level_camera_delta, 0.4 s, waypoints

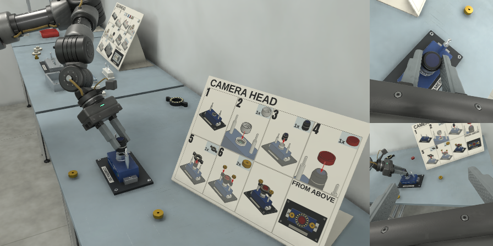R -317 241 427, 70 30 65, 67 6 -74, 110. L -175 493 857, 58 72 -38, -55 0 -83, 29. Camera 1414, 0 45 89, 100 0 0

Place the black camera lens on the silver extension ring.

R500500500500500500500 L501509500500500499471
